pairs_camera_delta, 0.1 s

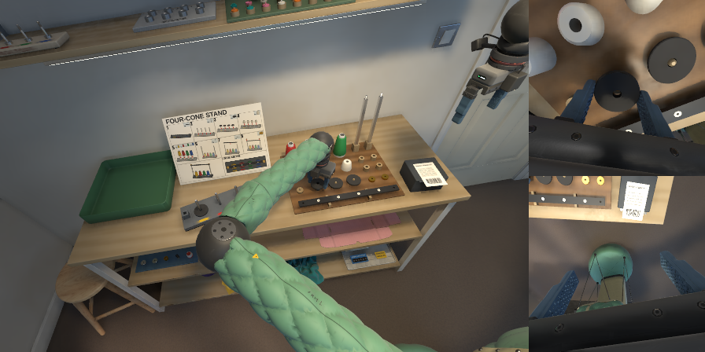R 541 -167 647, 11 66 75, 91 -36 19, 110. L 217 27 1028, 11 66 75, 84 35 -42, 57. Base. Camera 855, -11 -66 -75

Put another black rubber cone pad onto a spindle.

R: position x=+0 y=+0 z=+0 rotation rx=+0.0 ry=+0.1 rz=-0.1 | L: position x=-22 y=-10 z=-16 rotation rx=-0.1 ry=-0.3 rz=-0.4 grip=-10 | base forward=+0 left=+0 turn_left=+0.0
